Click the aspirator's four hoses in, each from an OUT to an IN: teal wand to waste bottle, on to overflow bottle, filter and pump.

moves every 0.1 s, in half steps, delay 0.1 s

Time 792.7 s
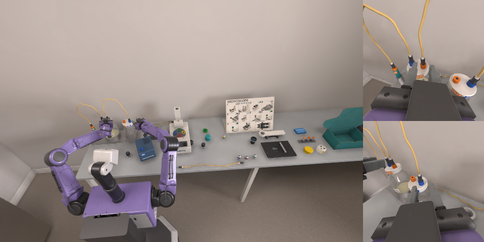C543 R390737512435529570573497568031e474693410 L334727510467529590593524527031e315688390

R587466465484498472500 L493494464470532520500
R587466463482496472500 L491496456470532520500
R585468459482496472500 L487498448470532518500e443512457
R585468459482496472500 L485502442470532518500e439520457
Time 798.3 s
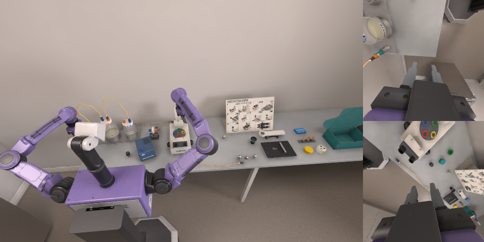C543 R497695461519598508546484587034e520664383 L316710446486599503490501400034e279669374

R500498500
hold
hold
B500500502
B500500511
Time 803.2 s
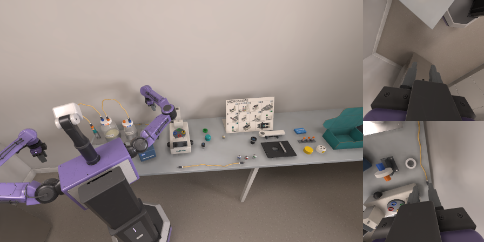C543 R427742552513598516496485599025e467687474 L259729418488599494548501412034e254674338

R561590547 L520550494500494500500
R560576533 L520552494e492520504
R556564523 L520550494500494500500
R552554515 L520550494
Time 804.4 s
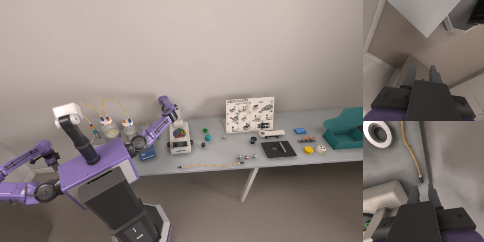C543 R456774563513598516497485599025e467696476 L268752416489599493555500416034e251680341

hold
hold
hold
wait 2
R500520500500498500500
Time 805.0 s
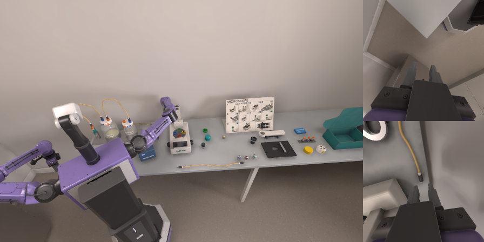C543 R459777563513598516497484599025e467697476 L268753415489599492555500417034e251680341

R500540500
R500562500500496498500
R498570502
R498566500
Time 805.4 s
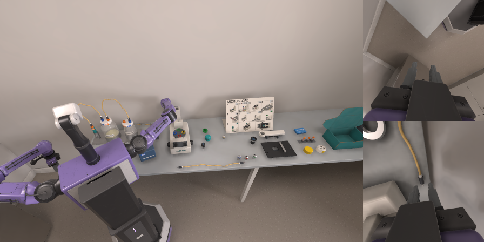C543 R459782563513598516496484599025e465697477 L268753415489599492555500417034e251680341

R500556500
R500542500
R502530500
hold
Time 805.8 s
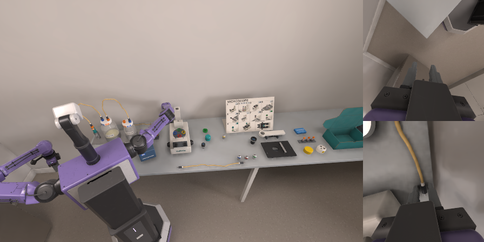C543 R459793563514598516495484599025e461700480 L268753416489599492555500417034e251680341

R500506500
hold
R500504500500498500475
hold
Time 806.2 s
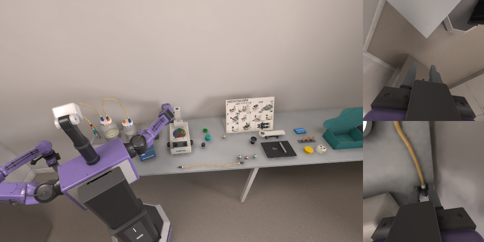C543 R459794563514598516495484599025e460701481 L268753415489599493555500417034e251680341

hold
hold
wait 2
R486478500e514496490
R472452498e518486488
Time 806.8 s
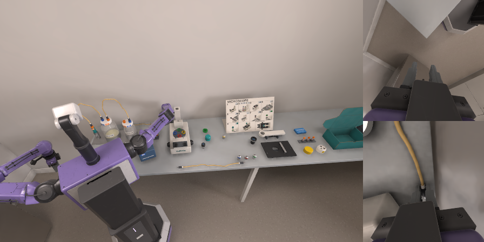C543 R459795563513598517494484599014e460701481 L268753415489599493555500417034e251680341

R456424497e524478482 L500500500
R450408495502500498500e522472482
R452398493504498496500
R458392495510496492500
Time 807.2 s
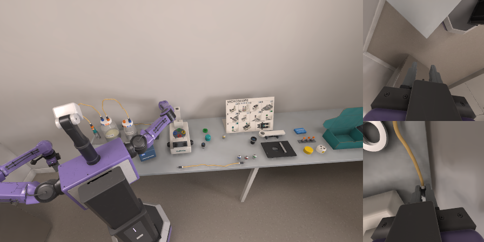C543 R452784563514598517494484598014e464698478 L268753416489599492555500417034e251680341

R470384496516492484500
R482374496524490478500
R492368496528488472500
R496366496532488470500
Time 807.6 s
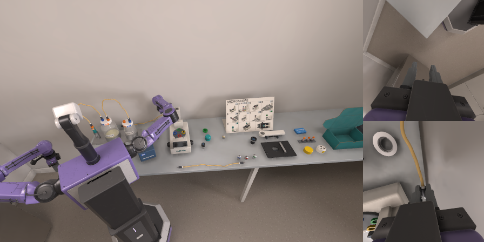C543 R446764562520594526489476596014e470695473 L268753416489599492555500417034e251680341

R498366498534486468500
R498366498534486468500
R496366498534486468500
R494368496532486468500
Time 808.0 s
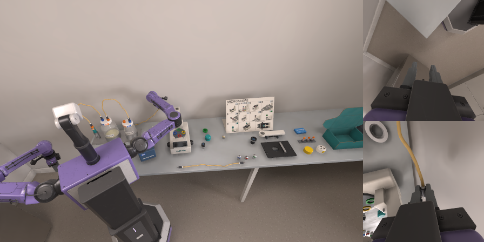C543 R446741561533582546475460588014e476698467 L268753415489599492555500417034e251680341

R486374496532484468500
R480378498532482466500
R470386500532482466500
R464392501530482468500
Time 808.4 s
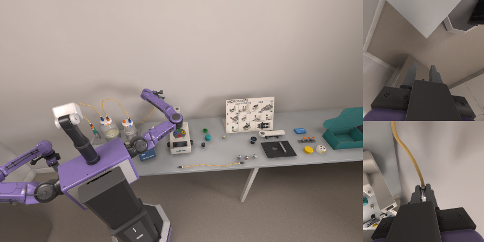C543 R444718561541564565459450576014e478699466 L268753415489599492555500417034e251680341

R454400501528480468500
R446408501528478468500
R436416503528476468500
R428424503526476468500
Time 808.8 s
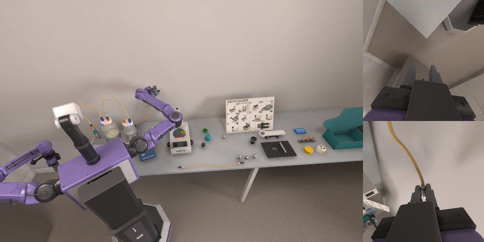C543 R436700561543543579440447561014e477696467 L268753415489599492555500417034e251680341

R422430505526476468500
R420436505524476468500
R430448503520478474500
R446462501514482480500
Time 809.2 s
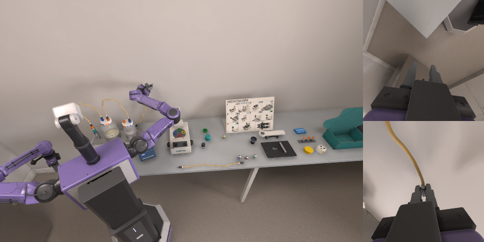C543 R423687562537522590423452543014e474690469 L268753415489599492555500417034e251680341

R470478502508490488500e490496508
hold
hold
R500500500
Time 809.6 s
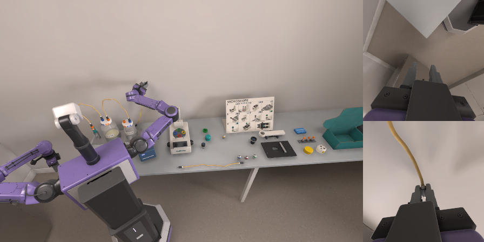C543 R416682562532512594416457534014e472688470 L268753415489599492555500417034e251680341

hold
hold
R476484496498494500500
R450466493496490500500
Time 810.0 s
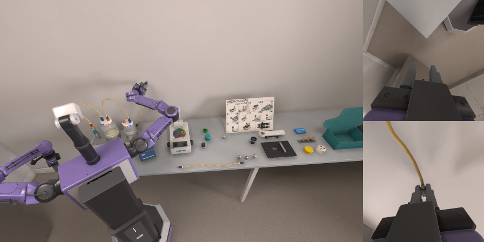C543 R416682562532512594416457534014e472688470 L268753415489599492555500417034e251680341

R426448491492486502500
R412438487490482502500
R412428487490480502500
R420420485488476500500
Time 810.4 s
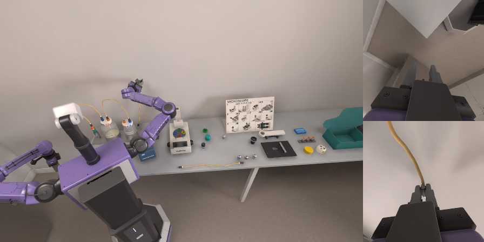C543 R406675561525516596414458529014e467680472 L268753416488599492555500417034e251680341

R444406485486472500500
R470394484484468500500
R502384482482466502500
R528384478482468502500e514496486
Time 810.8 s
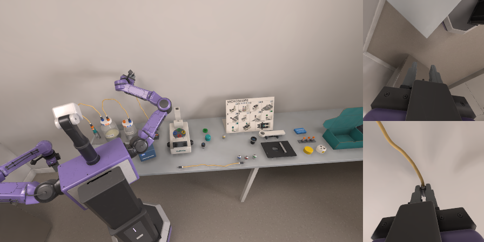C543 R394660558510524597410460519014e462671472 L268753416489599492555500417034e251680341

R542390467482470506500e516504490
R543404453484476508500e512506494
R531426434486484510500e510500492
R519448418488494512500e506500494
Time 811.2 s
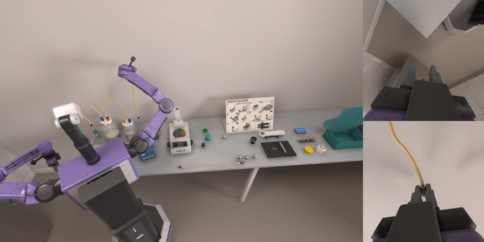C543 R400640553491535593409459507014e464671469 L268753416489599492555500417034e251680341

R505470408490502514500e506500494
R495486406492508514500e504500496
R485500406494510514500e502498498
R479506408494512514500e498494498
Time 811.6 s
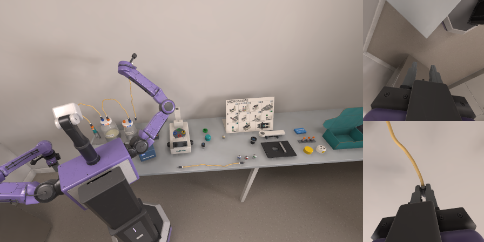C543 R402634538487540591413452508014e466671468 L268753415489599492555500417034e251680341

R471510408494512516500e492488498
R465512409494514516500e488478494
R453516409496514514500e484468492
R443520411498514514500e476462494
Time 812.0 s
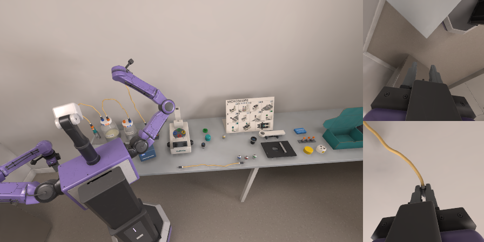C543 R398635522489541590418445515014e465669468 L268753416489599492555500417034e251680341

R429524415498512514500e466454494
R421526421498510512500
R413528429498510512500
R409528431500510510500
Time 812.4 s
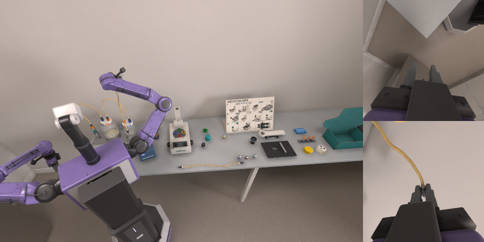C543 R387638507492542591424438522014e460662466 L268753415489599492555500417034e251680341

R407528433500508512500
R407528433500508510500e434436469
R407530435500508510500e428438467
R407530437500508510500e423440463
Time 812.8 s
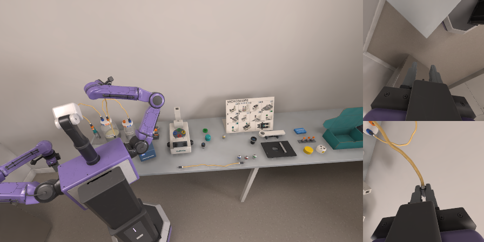C543 R371643495495541591430434526014e450650461 L268753415489599492555500417034e251680341

R407528437500508512500e419444459
R409528435500508512500e410456467
R409530433500508510500e404464467
R409532435500506510500e405468461
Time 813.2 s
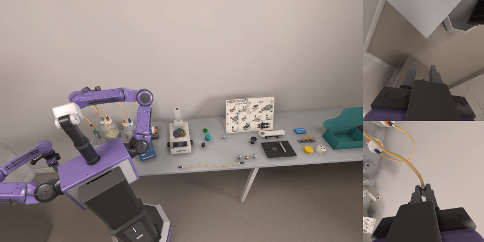C543 R354648484497541591436429530014e436640454 L268753415488599492555500417034e251680341

R413544439500506510500e409474455
R421556445500506510500e417480457
R439576457500504508500e430490469
R458592471500504506500e446498483
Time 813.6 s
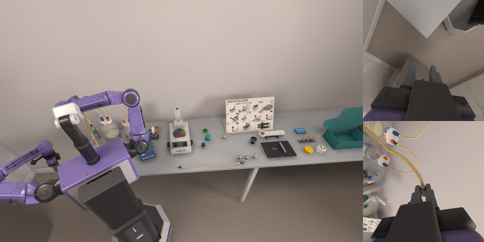C543 R339656473499541591441426533014e420635447 L268753415489599492555500417034e251680341

R482606490e464506501
R502610504496500498500e478510516
R524610520492500494500e497516536
R543602537486500490500e515520552
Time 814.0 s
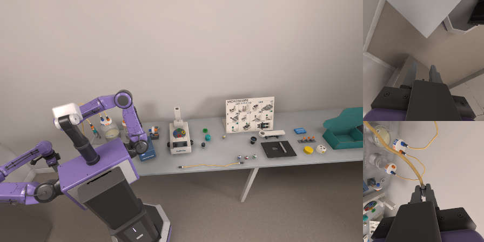C543 R334673469500541591443425534014e412635446 L268753415489599492555500417034e251680341

R565590553480500486500e541530569
R581576567476502482500e563538577
R591566575474502480500e579548579
R595562577474502478500e583554573
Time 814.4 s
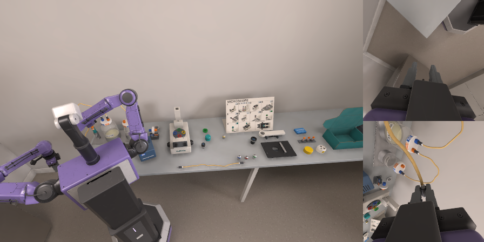C543 R343689477503549587438433540014e418640456 L268753415489599493555500417034e251680341

R593564575474502478500e583560567
R591568571474502478500e581566559
R587574569476502478500
R587582567478502478500
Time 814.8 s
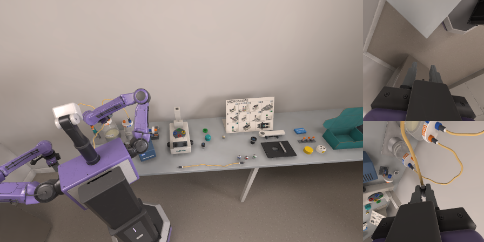C543 R359701491511561578431449551014e432650469 L268753415489599493555500417034e251680341

R583590563480502478500
R579596557482504480500 L502502502
R573600553484504480500 L518510516
R571604551486504482500 L536520535e501484560
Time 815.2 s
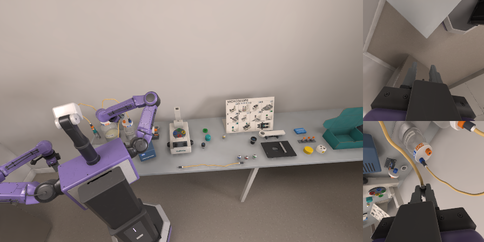C543 R374716502521569569426465557014e444662476 L268753416489599493555500417034e251680341

R569608551486502482500 L557532557e503478590
R569610549486502482500 L571540571e510480616
R569610549486502482500 L581544579e518486628
R567608547486502482500 L583546581e526494628
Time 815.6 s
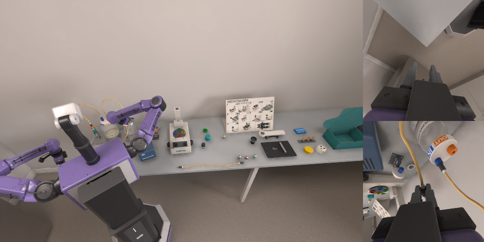C543 R386735511530572563423479561014e451675480 L276758424488599492555500417034e251677355

R567606547486502482500 L585546581e534504627
R565604545486502482500 L585546583502502500500e542512625
R555588539490502486500 L585546583e548518619
R544568529492500490500 L583548583e554526613
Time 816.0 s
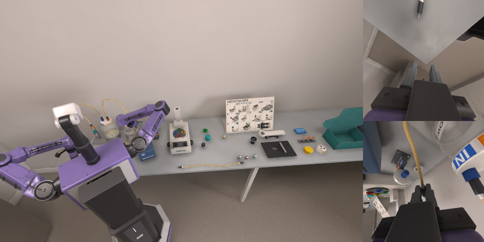C543 R398754519539573556423493563014e455685482 L291766438488599492555500417034e257677378

R526538516496500494500 L583546581e559532603
L579544577e561536593
L567536565502502498500
L549528551
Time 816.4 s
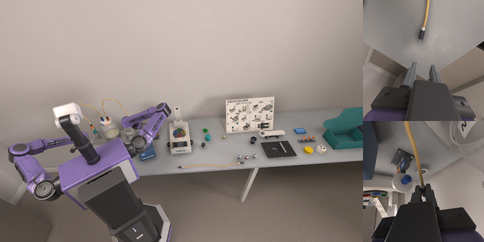C543 R404763523543573553423499564014e456689482 L305774452488599492555500416034e267682397

L528516530
hold
hold
hold
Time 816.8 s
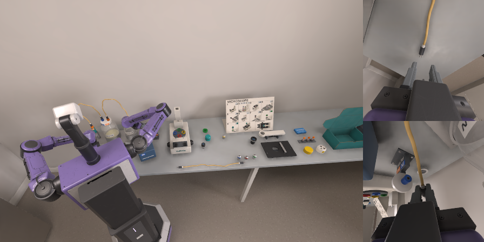C543 R404763523543573553423499564014e456689482 L312778459488599492554500416034e273685404

hold
hold
L506518508500504500500
L512538516500508500500
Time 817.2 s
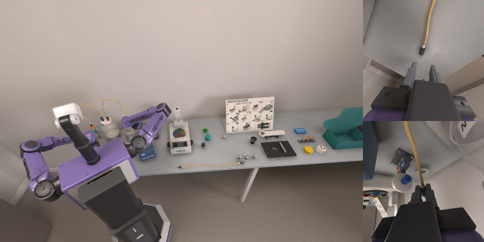C543 R404763523543573553423499564014e456689482 L312778459488599493554500416034e273685404

L518558524500512500500
L518566526500514502500e524554530
L514564520
L508558510502506500500
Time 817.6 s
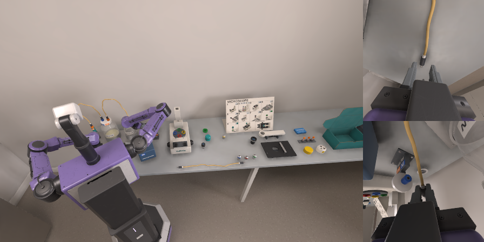C543 R404763523543573553423499564014e456689482 L314788463487599493548500412034e276691408

L502544504
L500530500
L500516500
L500506500
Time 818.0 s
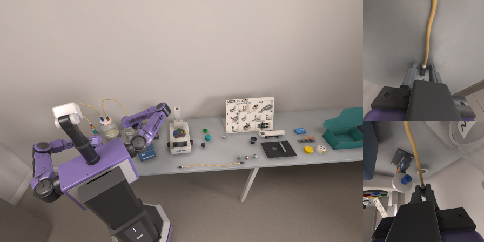C543 R404763523543573553423499564014e456689482 L315795464488599494546500411034e278697410

L500504500
L500504500500500500466
hold
hold
